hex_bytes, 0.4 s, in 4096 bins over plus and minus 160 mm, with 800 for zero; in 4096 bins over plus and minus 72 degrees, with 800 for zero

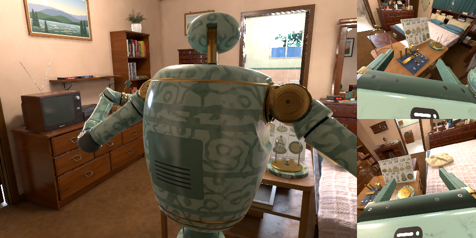R 651 129 821, 29 23 93, 95 3 -30, 110. L -145 205 1211, 92 26 29, 27 11 -96, 110. Base. Camera 537, -1 23 97, 100 2 0

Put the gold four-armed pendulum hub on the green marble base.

8017FC8028008008000007FD7FD7FE800800800000895D18801
